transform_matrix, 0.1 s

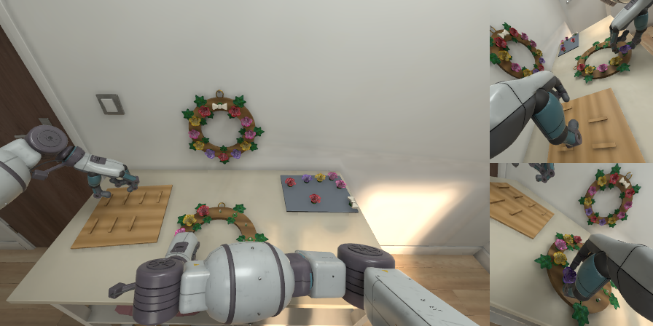R 491 166 61, 14 -3 -99, 99 -4 14, 22, tips 21 28 153, 22 87 155, 9 54 91. L 694 439 143, 0 0 -100, -35 94 0, 31, tips 24 -23 135, 24 -93 136, 8 -55 93. Base. Head 0 38. Camera 195 0 670, 79 0 -62, 0 -100 0
right matrix: 0.039 0.990 0.138 0.491 0.999 -0.036 -0.026 0.166 -0.021 0.139 -0.990 0.061; gripper: 0.022; thumb: 0.021 0.028 0.153; index: 0.022 0.087 0.155; middle: 0.009 0.054 0.091
left matrix: -0.938 -0.346 -0.001 0.694 -0.346 0.938 0.001 0.439 0.000 0.001 -1.000 0.143; gripper: 0.031; thumb: 0.024 -0.023 0.135; index: 0.024 -0.093 0.136; middle: 0.008 -0.055 0.093
base: 0.000 0.000 0.000
head: 0.000 0.665

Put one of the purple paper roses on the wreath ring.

right matrix: 0.039 0.990 0.138 0.493 0.999 -0.036 -0.026 0.164 -0.021 0.139 -0.990 0.058; gripper: 0.021; thumb: 0.021 0.029 0.153; index: 0.022 0.085 0.154
left matrix: -0.938 -0.346 -0.001 0.694 -0.346 0.938 0.001 0.439 0.000 0.002 -1.000 0.142; gripper: 0.030
